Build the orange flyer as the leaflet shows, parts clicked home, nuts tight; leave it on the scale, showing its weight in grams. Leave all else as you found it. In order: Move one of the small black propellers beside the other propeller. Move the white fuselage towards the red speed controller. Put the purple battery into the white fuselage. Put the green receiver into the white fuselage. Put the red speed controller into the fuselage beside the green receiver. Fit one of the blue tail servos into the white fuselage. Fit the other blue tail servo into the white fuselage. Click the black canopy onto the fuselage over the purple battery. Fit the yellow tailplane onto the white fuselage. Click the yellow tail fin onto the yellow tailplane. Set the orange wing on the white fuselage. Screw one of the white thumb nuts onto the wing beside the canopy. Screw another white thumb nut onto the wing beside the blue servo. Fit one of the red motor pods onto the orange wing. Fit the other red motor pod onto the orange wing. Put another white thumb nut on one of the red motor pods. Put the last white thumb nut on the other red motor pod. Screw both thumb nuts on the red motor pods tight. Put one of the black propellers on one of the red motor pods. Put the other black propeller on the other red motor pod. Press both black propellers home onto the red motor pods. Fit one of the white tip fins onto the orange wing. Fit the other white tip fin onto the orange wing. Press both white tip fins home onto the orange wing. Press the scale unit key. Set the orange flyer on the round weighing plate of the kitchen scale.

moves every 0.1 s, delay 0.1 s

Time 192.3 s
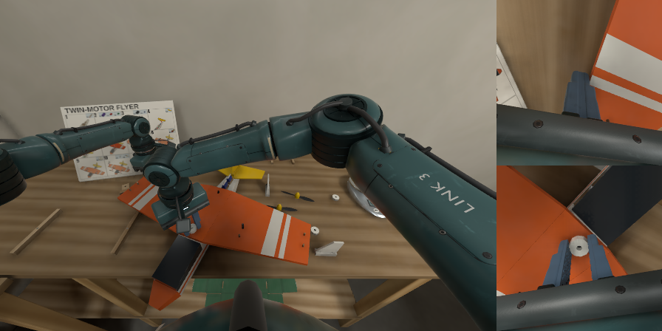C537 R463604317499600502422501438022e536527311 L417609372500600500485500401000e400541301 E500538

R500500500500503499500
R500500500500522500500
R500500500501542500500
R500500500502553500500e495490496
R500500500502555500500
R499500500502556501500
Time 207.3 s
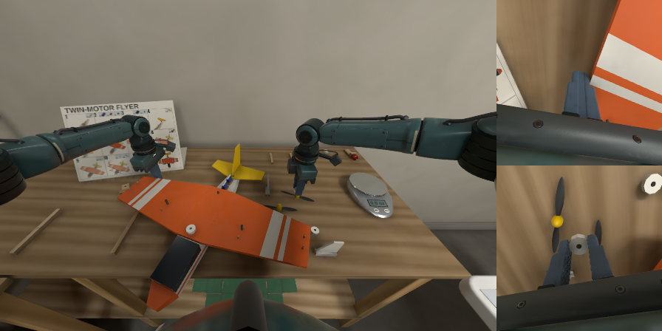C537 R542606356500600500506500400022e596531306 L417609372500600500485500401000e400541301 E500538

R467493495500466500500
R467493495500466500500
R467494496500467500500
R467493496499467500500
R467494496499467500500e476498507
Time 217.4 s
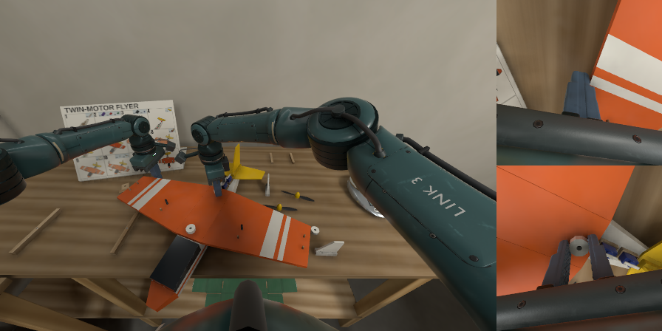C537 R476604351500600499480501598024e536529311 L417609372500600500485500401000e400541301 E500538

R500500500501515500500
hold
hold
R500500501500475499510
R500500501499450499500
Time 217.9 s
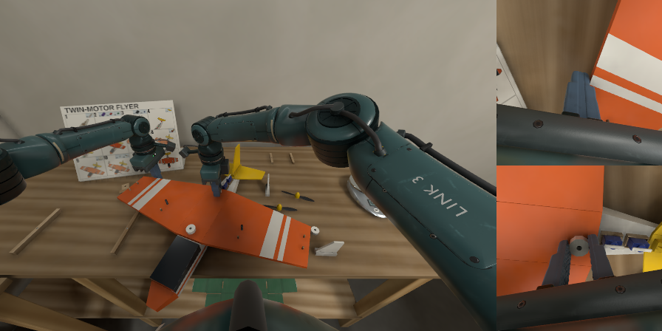C537 R476604351500600499499501600024e536527311 L417609372500600500485500401000e400541301 E500538

R500500501499438500500e502506502
R500500501499438500500
R500500501499437500500
R500500500499437499500e500504501
R500500500499438499500
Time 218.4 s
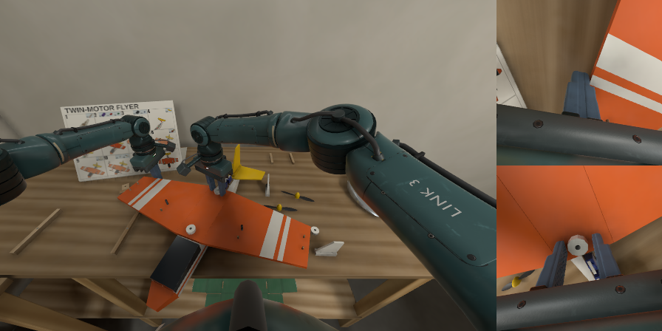C537 R476604352501600499411501545034e537531312 L417609372500600500485500401000e400541301 E500538

R499499500499438499500
R500500501498438500500e501504501
R500500501498437500500
R500500500499437500500
R499500499499437499500e503503500
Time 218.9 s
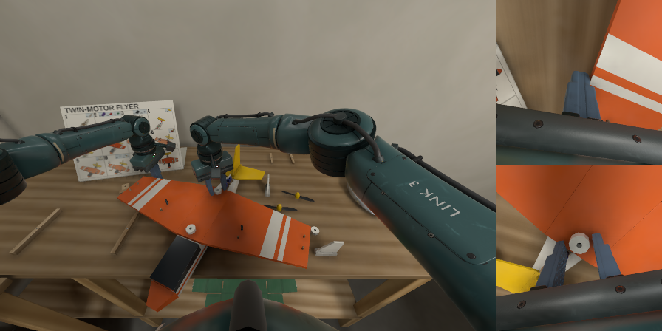C537 R476603352501600500421501439034e537533312 L417609372500600500485500401000e400541301 E500538

R499500500499438499500
R499500500499438499500e501502500
R500501500499438500500
R500500500499437500500e503501501
R500500499499437499500
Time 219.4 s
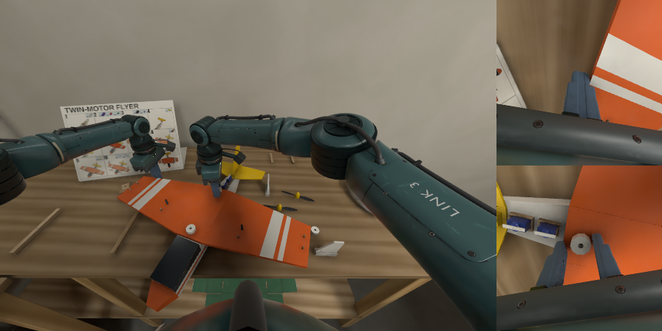C537 R476604352500600501520501402034e539534312 L417609372500600500485500401000e400541301 E500538

R500500499499437499500
R500500499498438499500e501503500
R500500500499446500485
R500500500500487500500
R500501500501532500500e498499500
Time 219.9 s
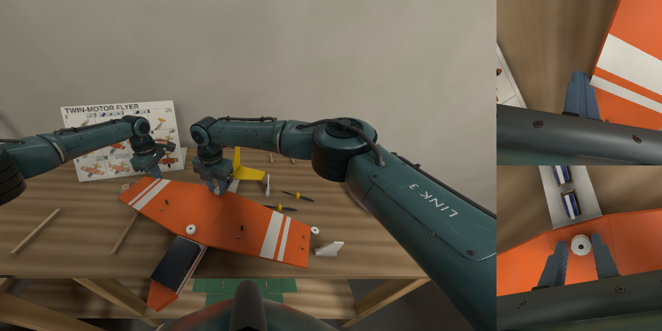C537 R476604352499600501594501465027e540536313 L417609372500600500485500401000e400541301 E500538

R500500500501557500500
R500500500501563501500e497495500
R500500500501563501494
R500500500502563500500
R500500500502562500500e498497499
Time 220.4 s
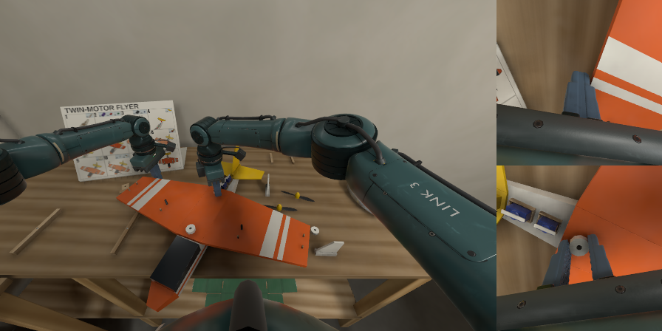C537 R476604352500600501520501402023e539535313 L417609372500600500485500401000e400541301 E500538

R501500500502562500500
R500500500502563501500e499494499
R500500501502563501500
R500500500501563500500
R500500500501562500500e497495498
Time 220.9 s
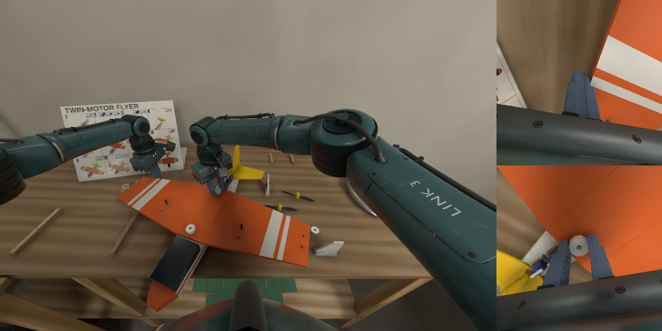C537 R476604352501600501420501439023e538533312 L417609372500600500485500401000e400541301 E500538

R500500500501562500500
R500500500501563500500
R500500500501563500500e498495498
R500500500502563500500
R500500500502562500500
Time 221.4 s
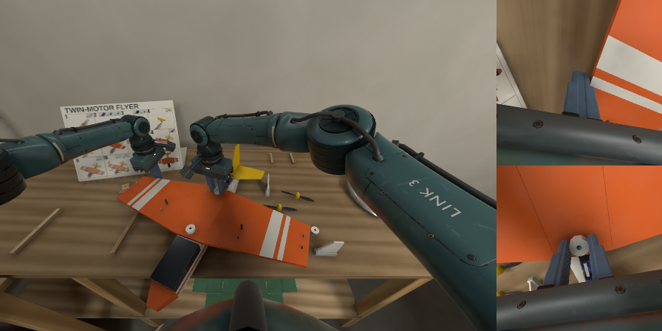C537 R476604352501600499411501545023e537531312 L417609372500600500485500401000e400541301 E500538

R500500500501562500500e498495498
R500500500501563501500
R500500500502555501511
R500500500501513500500e499496499
R500500500500467499500
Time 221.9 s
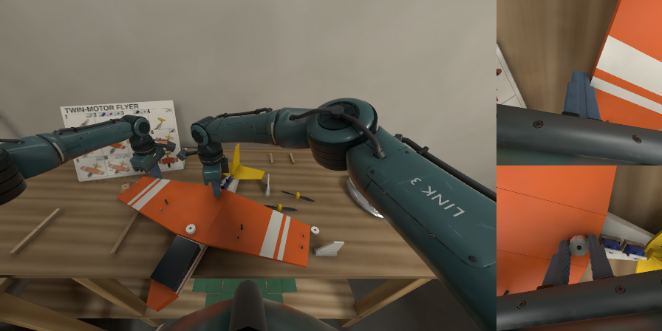C537 R476604352500600499491501600028e536529311 L417609372500600500485500401000e400541301 E500538

R500500500499442500500
R500501500498438500500e502505501
R500500501499438499500
R500500500499437499500
R500500500499437499500e503505501
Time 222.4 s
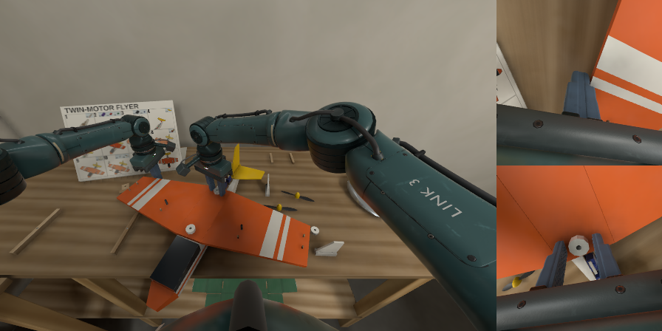C537 R476604352501600500411501545034e536530311 L417609372500600500485500401000e400541301 E500538

R501500501499438500500
R500500501499438500500e503502501
R500500500498437499500
R499500499499437499500
R499500499499438499500e501503501
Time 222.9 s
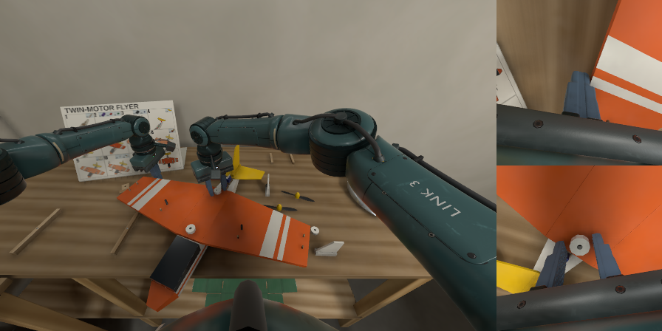C537 R476604352501600501421501439034e538533312 L417609372500600500485500401000e400541301 E500538

R500500500499438499500
R500500500498437499500
R500501500498437499500e502503500
R500500501499438500500
R500500500499438500500
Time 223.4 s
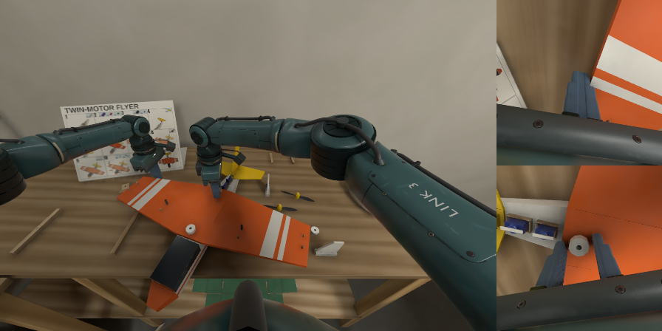C537 R476604352501600501520501402034e539535312 L417609372500600500485500401000e400541301 E500538

R500500500499437500500e502502501
R500500500499437499500
R500500500499446499484
R500500500500487500500
R500500500501533501500e499498501
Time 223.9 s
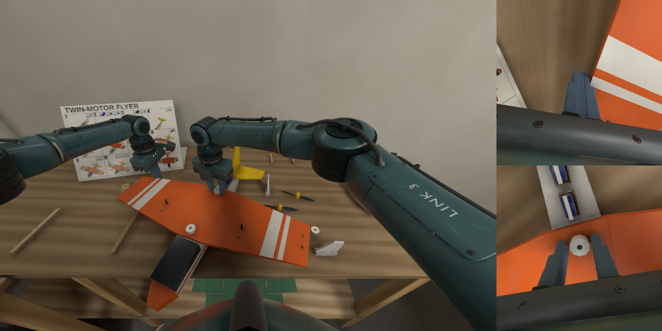C537 R476604352500600501594500465026e540536313 L417609372500600500485500401000e400541301 E500538

R500500500501557501500
R500500500501562500500e498494498
R500500500501563500494
R500500500501563500500
R500500500502563501500e498496500
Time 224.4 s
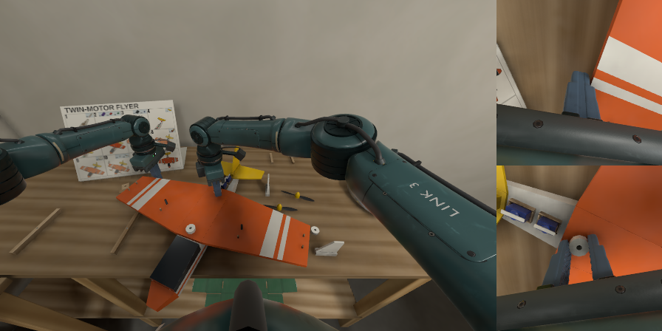C537 R476604352501600501520500402023e539535312 L417609372500600500485500401000e400541301 E500538

R500500500502562501500
R500500500502562500500e498494498
R500501501502563500500
R500500501502563500500
R500500500502563501500e500494499
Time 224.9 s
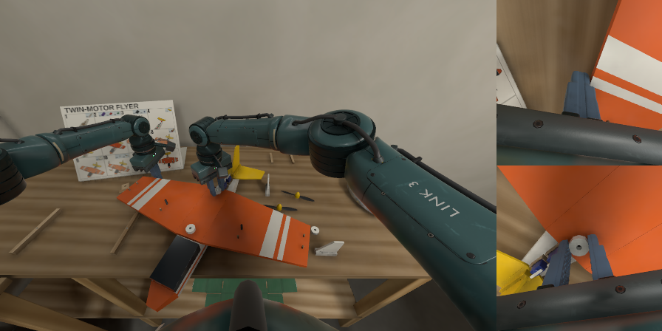C537 R476604352501600500420501439023e537533312 L417609372500600500485500401000e400541301 E500538

R501500500502563501500
R500500500501562500500
R500500500501562500500e496497499
R500500500501563500500
R500500500502563500500e498493498
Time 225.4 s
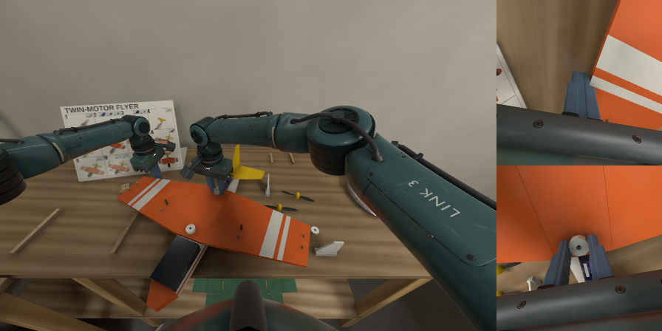C537 R476604352501600499411501545023e537532312 L417609372500600500485500401000e400541301 E500538

R500500500502563500500
R500500500502562500500
R499500500501558501500e498494498
R500500500501538501500
hold
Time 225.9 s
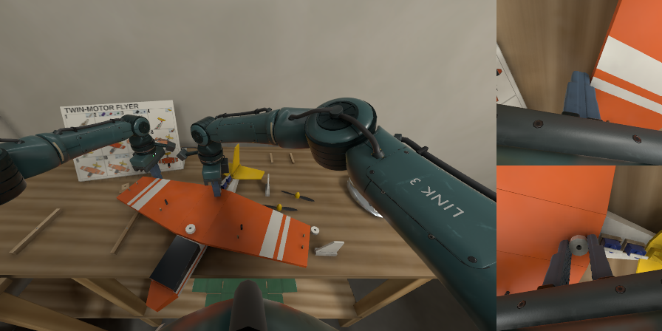C537 R476604352500600499496501600023e536529311 L417609372500600500485500401000e400541301 E500538

hold
R500500500500500500500
hold
hold
R499500501500475500511
R500500501500450500500
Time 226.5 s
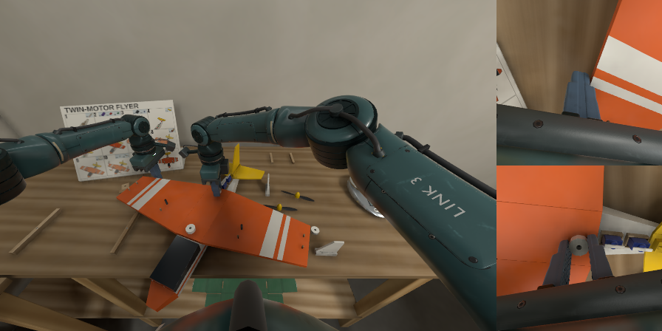C537 R476604352500600499499501600023e536528311 L417609372500600500485500401000e400541301 E500538

R500500501499439499500e502504500
R500500501499438499500
R499500501499437499500
R500500501499437500500e501504502
R500499502499438499500
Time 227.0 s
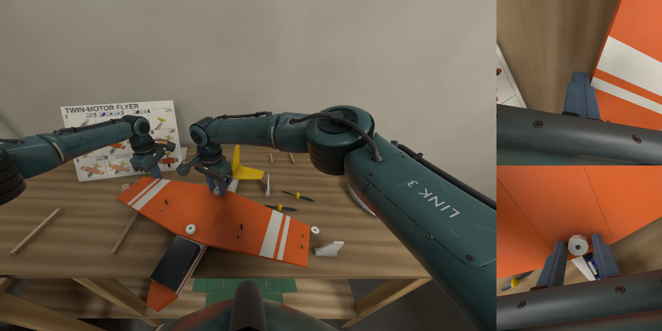C537 R476604352501600500411501545034e536531311 L417609372500600500485500401000e400541301 E500538

R499499501499438499500
R499501500499437499500e500504501
R500501501499437500500
R499499500499438500500
R499499500499438499500e500503501
